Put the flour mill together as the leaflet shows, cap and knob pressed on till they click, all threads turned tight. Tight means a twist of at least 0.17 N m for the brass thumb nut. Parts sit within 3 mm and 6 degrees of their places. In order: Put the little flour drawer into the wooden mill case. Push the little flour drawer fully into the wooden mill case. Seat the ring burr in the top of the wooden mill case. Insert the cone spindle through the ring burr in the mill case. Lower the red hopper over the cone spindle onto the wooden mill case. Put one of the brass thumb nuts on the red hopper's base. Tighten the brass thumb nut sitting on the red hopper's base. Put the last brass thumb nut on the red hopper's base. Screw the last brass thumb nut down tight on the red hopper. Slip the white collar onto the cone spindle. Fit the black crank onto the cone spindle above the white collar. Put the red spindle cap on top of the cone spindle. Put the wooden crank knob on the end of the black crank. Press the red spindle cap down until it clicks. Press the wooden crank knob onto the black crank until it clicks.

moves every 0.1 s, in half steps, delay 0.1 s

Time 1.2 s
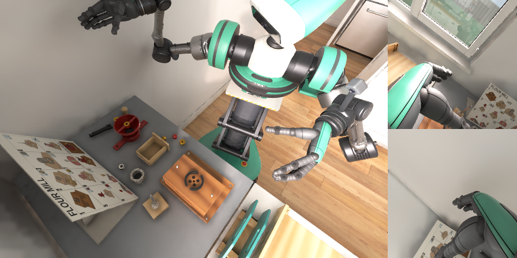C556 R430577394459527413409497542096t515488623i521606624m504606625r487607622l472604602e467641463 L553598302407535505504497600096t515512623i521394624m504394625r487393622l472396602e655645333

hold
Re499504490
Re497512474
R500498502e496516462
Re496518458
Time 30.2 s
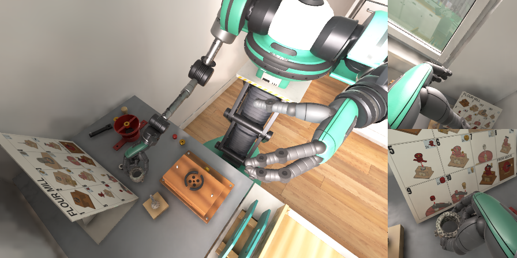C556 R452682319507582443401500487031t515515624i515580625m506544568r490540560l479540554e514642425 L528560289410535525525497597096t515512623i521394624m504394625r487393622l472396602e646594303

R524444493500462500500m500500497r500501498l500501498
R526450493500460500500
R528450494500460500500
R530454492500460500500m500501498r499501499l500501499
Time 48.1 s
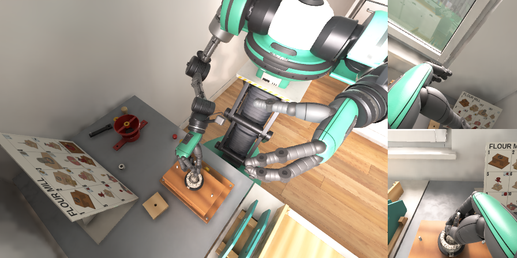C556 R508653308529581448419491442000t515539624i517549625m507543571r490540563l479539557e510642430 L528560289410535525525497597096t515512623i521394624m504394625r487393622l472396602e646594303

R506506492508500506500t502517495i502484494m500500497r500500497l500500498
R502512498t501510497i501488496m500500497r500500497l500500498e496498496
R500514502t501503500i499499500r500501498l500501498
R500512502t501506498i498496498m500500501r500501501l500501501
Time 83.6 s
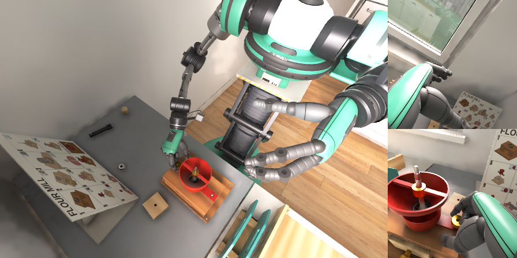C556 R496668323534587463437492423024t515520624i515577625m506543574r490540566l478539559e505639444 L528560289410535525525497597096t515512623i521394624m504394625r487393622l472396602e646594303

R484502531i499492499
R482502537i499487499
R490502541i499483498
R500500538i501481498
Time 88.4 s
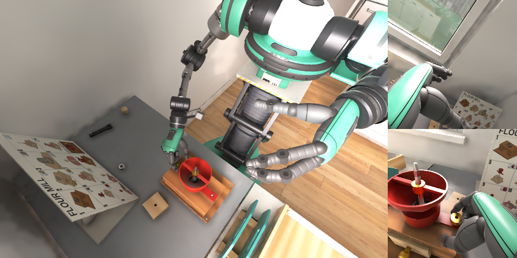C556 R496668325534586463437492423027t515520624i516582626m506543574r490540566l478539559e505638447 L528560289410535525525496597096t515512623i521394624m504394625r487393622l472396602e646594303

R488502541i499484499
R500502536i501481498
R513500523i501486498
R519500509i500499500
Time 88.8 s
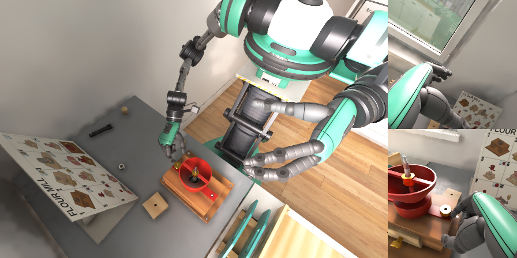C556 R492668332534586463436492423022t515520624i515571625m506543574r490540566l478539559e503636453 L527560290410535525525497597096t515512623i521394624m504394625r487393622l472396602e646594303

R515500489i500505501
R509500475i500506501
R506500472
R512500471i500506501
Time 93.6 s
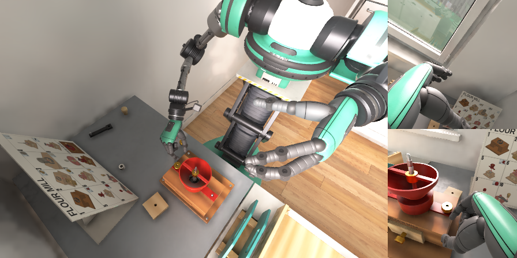C556 R494669334534586463436492423020t515520624i516567624m506543574r490540566l478539559e504636455 L528560290410535525525497597096t515512623i521394624m504394625r487393622l472396602e646594303

R510500467
R516500467
R522500461i500512502
R514502457i499517502
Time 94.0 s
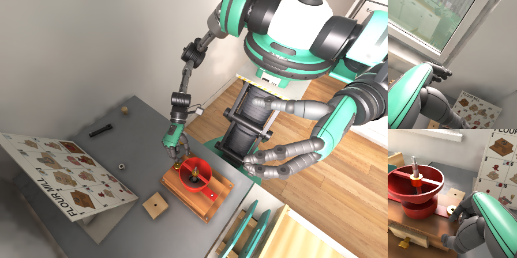C556 R497669329534586463436492424016t515521624i516561623m506543574r490540566l478539559e505639450 L527559291410535525525497597096t515512623i521394624m504394625r487393622l472396602e645594303

R502504460i499519502
R490504467i499515501
R479500481i500501500
R472498500i500495500
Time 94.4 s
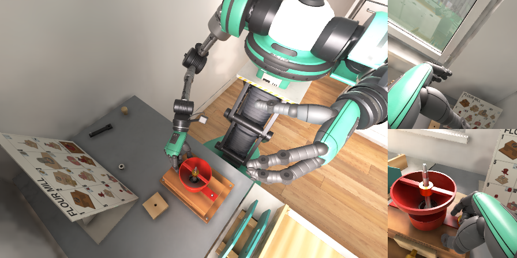C556 R498669320534587463437492423026t515521624i515579625m506543574r490540566l478539559e506640442 L528560289410535525525496597096t515512623i521394624m504394625r487393622l472396602e646594303

R479498517i500493500
R494498528
R498500532
R496500532
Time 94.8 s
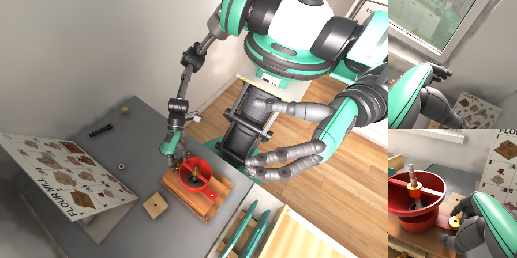C556 R494669323534586463437492423024t515520624i515575626m506543574r490540566l478539559e504639444 L528560289410535525525497597096t515512623i521394624m504394625r487393622l472396602e646594303

R490500537
R492500539i500489499
R502500538i500485499
R514500533i501486498
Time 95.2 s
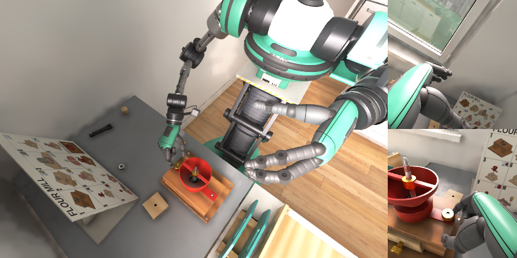C556 R492669329534586463436492423027t515520624i514581626m506543574r490540566l478539559e503637451 L527560289410535525525496597096t515512623i521394624m504394625r487393622l472396602e646594303

R523500519i501493499
R526500503i500501500
R519500485i500504501
R506500472i500504501
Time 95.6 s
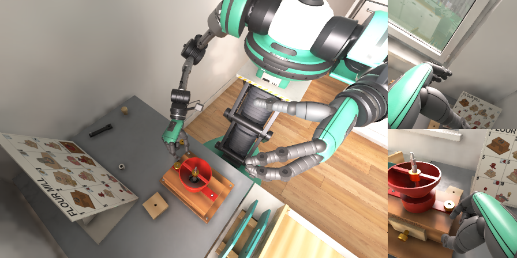C556 R496669334534586463436492423021t515520624i515569625m506543574r490540566l478539559e505637455 L528560290410535525525497597096t515512623i521394624m504394625r487393622l472396602e646594303

R502500466
R506500468
R510500463i500510501
R512502457i499514502
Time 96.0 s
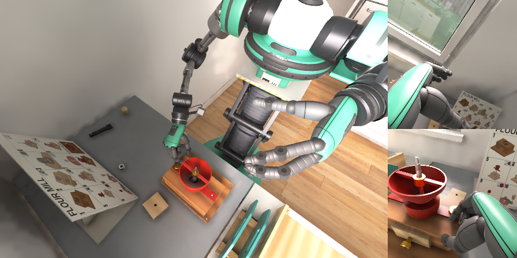C556 R497669329534586463436492423017t515521624i516562624m506543574r490540566l478539559e506639450 L527559290410535525525497597096t515512623i521394624m504394625r487393622l472396602e646594303

R502506458i499518503
R488504465i498515502
R479500481i499500500
R474498501i500495499
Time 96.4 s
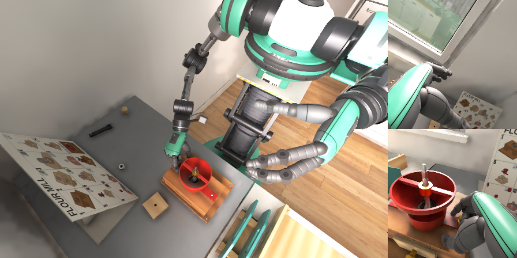C556 R498669320534586463437492423025t515521624i515579626m506543574r490540566l478539559e507640442 L528560289410535525525496597096t515512623i521394624m504394625r487393622l472396602e646594303

R481498519
R494498528
R498500532i500499500
R494500532
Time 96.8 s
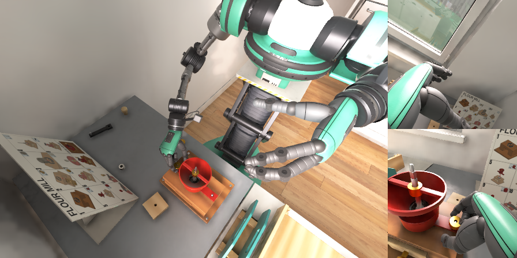C556 R494669323534586463437492423024t515520624i515576625m506543574r490540566l478539559e505639444 L528560290410535525525497597096t515512623i521394624m504394625r487393622l472396602e646594303

R490500537i500493500
R492502539i500488499
R500502540i500484499
R512500535i501484498
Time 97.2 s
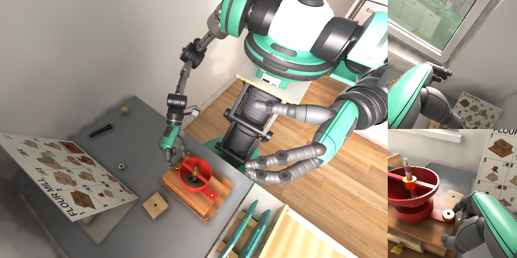C556 R492669329534586463436492423027t515520624i514582626m506543574r490540566l478539559e504637451 L527560289410535525525496597096t515512623i521394624m504394625r487393622l472396602e646594303

R523498519i501492499
R528498502i500502500
R519500485i500505501
R506500472i500505501
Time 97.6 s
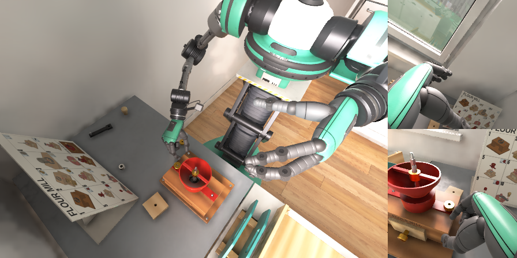C556 R496669334534586463436492423020t515520624i515568625m506543574r490540566l478539559e505637455 L528560290410535525525497597096t515512623i521394624m504394625r487393622l472396602e646594303

R502500466
R506500466
R514500461i500509501
R518502455i500515502
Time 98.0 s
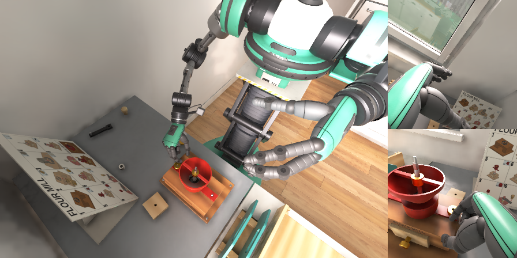C556 R496669329533587463436492424017t515521624i516562623m506543574r490540566l478539559e506639450 L527559290410535525525497597096t515512623i521394624m504394625r487393622l472396602e645594303

R505506454i499518503
R490506463i499516502
R479500481i499502500
R472498500i500496499
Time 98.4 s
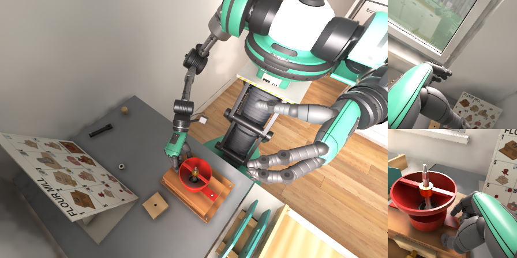C556 R498669320534587463437492423025t515521624i515579626m506543574r490540566l478539559e507640442 L528560288410535525525496597096t515512623i521394624m504394625r487393622l472396602e646594303

R480496505i500494500
R494498502
Ri500498500
hold
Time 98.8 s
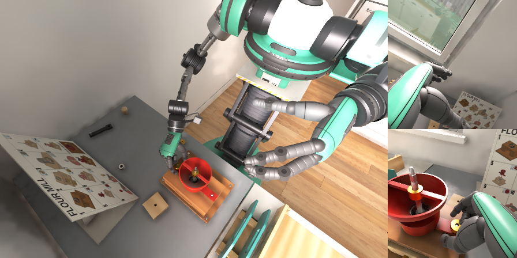C556 R494669320534586463437492423023t515520624i515574626m506543574r490540566l478539559e505639441 L527560290410535525525497597096t515512623i521394624m504394625r487393622l472396602e646594303

hold
R500500502
hold
R500500502
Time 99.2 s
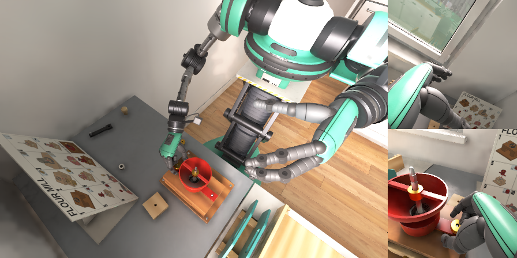C556 R494669320534586463437492423023t515520624i515573625m506543574r490540566l478539559e505640441 L528560289410535525525497597096t515512623i521394624m504394625r487393622l472396602e646594303

hold
hold
hold
hold
R498500502502490498500
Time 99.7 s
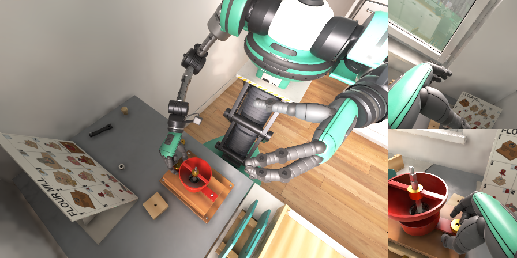C556 R494669320534586463437492423023t515520624i515573625m506543574r490540566l478539559e505639441 L528560289410535525525497597096t515512623i521394624m504394625r487393622l472396602e646594303

R496500500502478498500
R492500500502468496500
R492500500504464496500
R490498501504464496500
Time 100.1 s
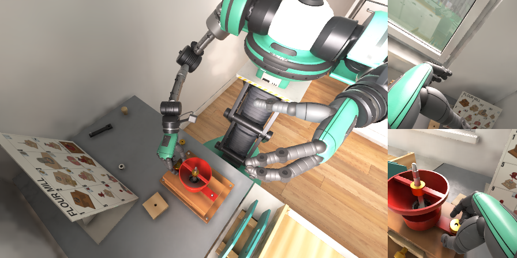C556 R494669321542586471451495413023t515520624i515573625m506543574r490540566l478539559e500636440 L528560289410535525525497597096t515512623i521394624m504394625r487393622l472396602e646594303

R490498501502464496500
R492498498502464494500
R492498498504464494500
R492498498504462496500
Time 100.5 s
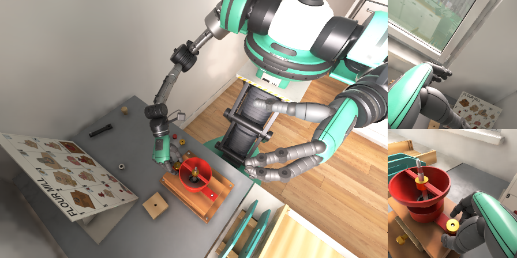C556 R492669321551585485475498403023t515520624i515573625m506543574r490540566l478539559e494631434 L528560289410535525525497597096t515512623i521394624m504394625r487393622l472396602e646594303

R492500498502464496500
R496498498502468496500
R496498500502474498500
R498498500500486498500
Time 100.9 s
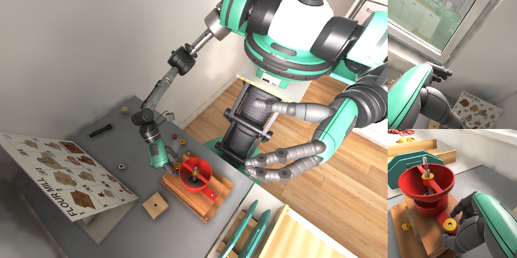C556 R491669321556583500500500400023t515520624i515573625m506543574r490540566l478539559e492628425 L528560289410535525525497597096t515512623i521394624m504394625r487393622l472396602e646594303

R498500500500496500500
R500500502
hold
Rt500502500i500498500
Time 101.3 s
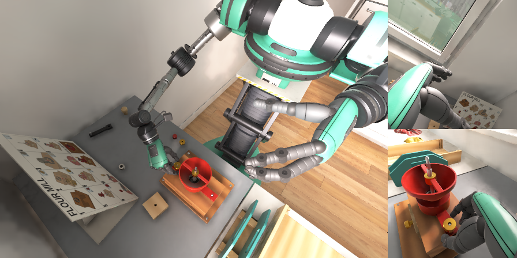C556 R491669322556583503504501400023t515520624i515573625m506543574r490540566l478539559e492627422 L528560289410535525525497597096t515512623i521394624m504394625r487393622l472396602e646594303

Rt500504500i500495500
hold
Rt500504500i500495500
Rt500503500i500495500
Rt500503500i500495500
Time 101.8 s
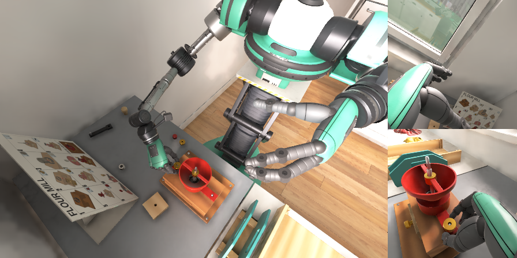C556 R491669322556583503504501400017t515524624i515568625m506543574r490540566l478539559e492627422 L528560289410535525525497597096t515512623i521394624m504394625r487393622l472396602e646594303

Rt500503500i499500500
Rt500503500
Rt500504500
Rt500507499i501490498
Rt502522492i504475491m500500498r500501498l501501498
Rt504534485i507464483m500500497r500500497
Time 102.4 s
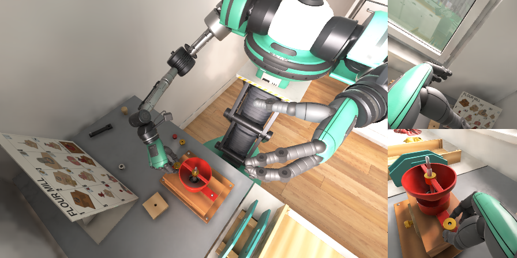C556 R491669322556583503504501400011t515529624i515566626m506543574r490540566l478539559e492627422 L528560289410535525525497597096t515512623i521394624m504394625r487393622l472396602e646594303

R500500500500502500500t504534484i507464482m500500497r500500497l501501497
R500500502500516500500t503535484i507464483m500500497r500500497
R500498504500532500500t503536483i507464482m500500497r500500497l500500498
R500498504500538500500t504538481i507462480m500500497r500500497l500500498
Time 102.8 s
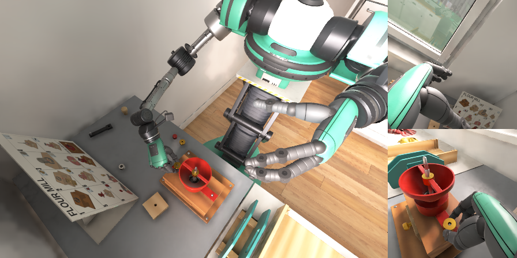C556 R491669322556583498496501400008t515530624i516564625m506543570r490540562l479540556e492628424 L528560289410535525525497597096t515512623i521394624m504394625r487393622l472396602e646594303

R500500504500536498500t506538481i508461479m500500497r500500497l500500498e501506546
R500500502500524498500m500500497l500501498
Rm500500497r500501497l500501498
hold
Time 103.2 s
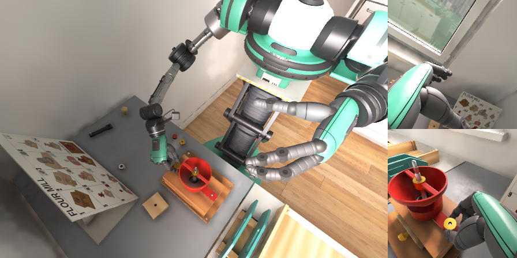C556 R491669322554583487475501403008t513531623i515564625m507544566r490540559l479540553e492629433 L528560289410535525525497597096t515512623i521394624m504394625r487393622l472396602e646594303

Rt508537481m500501498l500501498
R498500500500502500500r499501499
R498500500500512500500
R500500502500522500500
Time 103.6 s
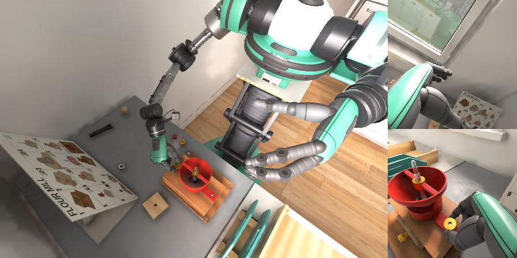C556 R491669322554583486473501404008t514531623i515564625m507544564r490542556l478542551e492629433 L528560289410535525525497597096t515512623i521394624m504394625r487393622l472396602e646594303

R500500502500528500500m500501499r500501499
R500500502500526500500
R500498502500516500500
hold
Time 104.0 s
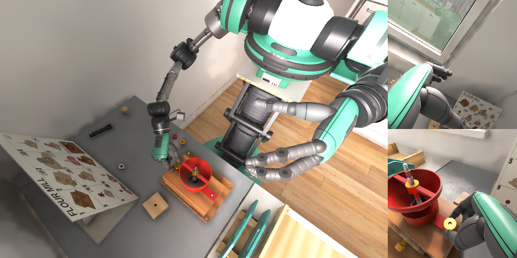C556 R491669322551583476457501410008t514531623i515564625m507545563r490542556l478542551e493631438 L528560289410535525525497597096t515512623i521394624m504394625r487393622l472396602e646594303

R498500500500502500500
hold
R498500500500504500500
R500500502500516500500
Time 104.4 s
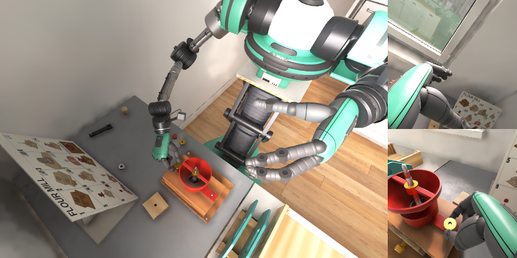C556 R491669322550583476455501411009t514531623i515564625m507545563r490543556l478542551e494631439 L528560289410535525525497597096t515512623i521394624m504394625r487393622l472396602e646594303

R500500502500532500500t509537481r500501500
R502500504500540500500
R502500504500538500500
R500500502500524500500
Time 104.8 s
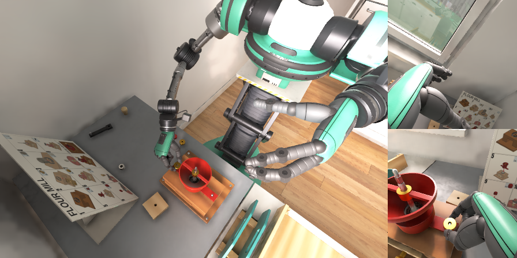C556 R491669322544583465437501423008t514532623i515564625m507545563r490543556l478542551e497634442 L528560289410535525525497597096t515512623i521394624m504394625r487393622l472396602e646594303

hold
hold
hold
R500500502502518500500
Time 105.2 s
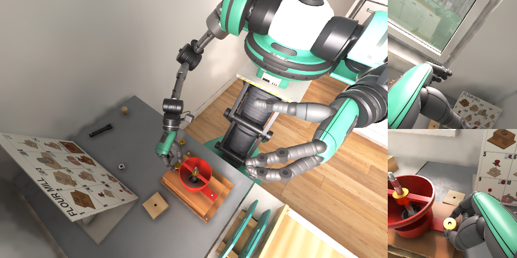C556 R491669322541583462431501427008t514531623i515564625m507545563r490543556l478542551e500636443 L528560289410535525525497597096t515512623i521394624m504394625r487393622l472396602e646594303

R502500502502534500500
R502500502500540500500t510537482
R502498504500538500500
R500498502500526500500
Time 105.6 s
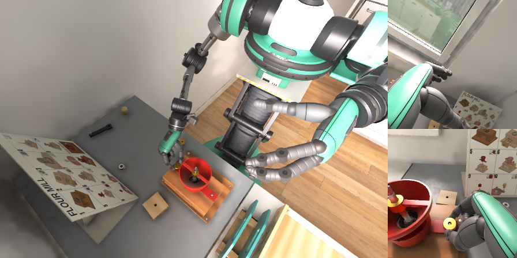C556 R491669322532583454417501444008t513532623i515564625m507545563r490543556l478542551e506640443 L528560289410535525525497597096t515512623i521394624m504394625r487393622l472396602e646594303

hold
Rt512537481
hold
R498500500500502502500
R498500502500512502500
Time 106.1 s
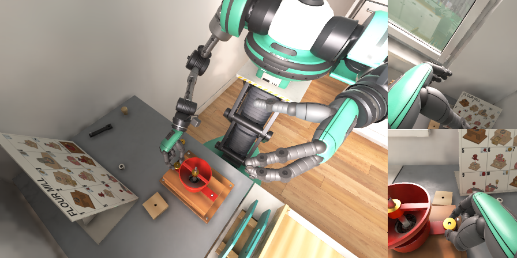C556 R491669322528583452413501451008t513532623i516564625m507545563r490543556l478542551e510642442 L528560289410535525525497597096t515512623i521394624m504394625r487393622l472396602e646594303

R500500502500524500500
R500500502500528500500t512537481
R500500502500528500500
R500500500500518500500
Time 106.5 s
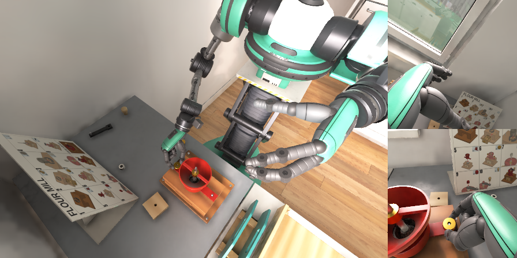C556 R491669323522583448407501462008t513531623i516564625m507545563r490543556l478542551e516645441 L528560289410535525525497597096t515512623i521394624m504394625r487393622l472396602e646594303

hold
Rt514537481i508461479
hold
R498500500500504500500
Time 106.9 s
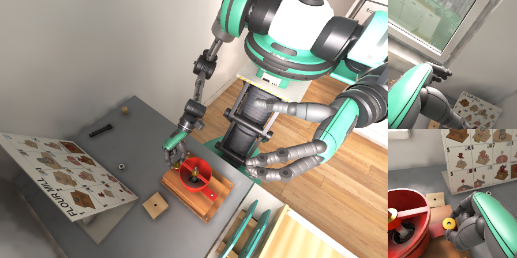C556 R491669323518583447405501469008t513531623i516564625m507545563r490543556l478542551e519646439 L528560289410535525525497597096t515512623i521394624m504394625r487393622l472396602e646594303

R500500500500518500500
R502500500500534500500
R502500500500540500500e534510470
R502500500500540500500e510502471
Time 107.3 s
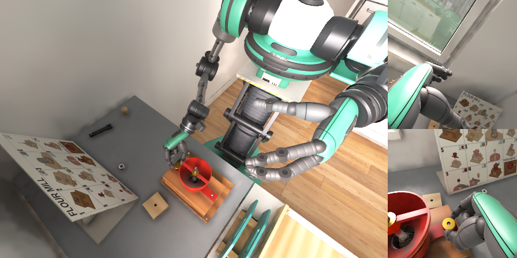C556 R491669323511583445402501481008t513531623i516564625m507545563r490543556l478542551e523647437 L528560289410535525525497597096t515512623i521394624m504394625r487393622l472396602e646594303

R500500500502526500500t515538481
hold
R498500500500504500500
hold
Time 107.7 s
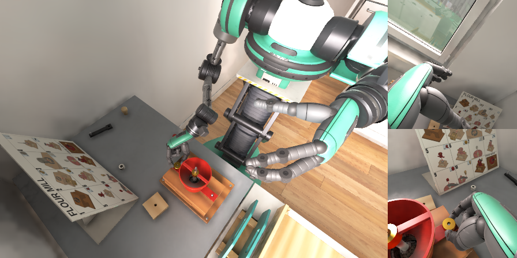C556 R492669323502583444400501498008t512531623i516564625m507545563r490543556l478542551e525647434 L528560289410535525525497597096t515512623i521394624m504394625r487393622l472396602e646594303

hold
Rt511530488i506472487
Rt501511497i501493498
Rt496501499i500504501
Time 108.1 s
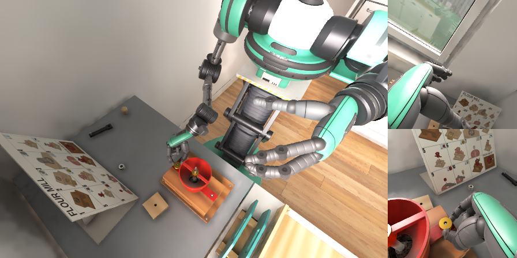C556 R491669324501583444400500500008t517530624i516560624m507545562r490543556l478542551e525648434 L528559290410535525525497597096t515512623i521394624m504394625r487393622l472396602e646594303

Rt497500499i500505501
Rt498500499i500505500
Rt500499500i500503500
Rt502495500i500506500m500499502r500499501l500499501
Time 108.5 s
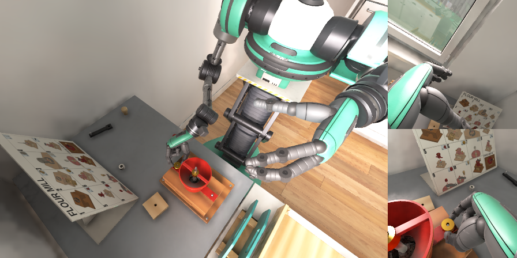C556 R491669323500583444400500500013t512528623i515566625m507545562r490543556l478542551e525648433 L528560289410535525525497597096t515512623i521394624m504394625r487393622l472396602e646594303

Rt503491501i500507501m500499505r500499502
Rt503492501i500505500m500499506r500498506l501498505
Rt502497501m500500506r500499504l501499504
R502500500500498500500m500500506r500499506
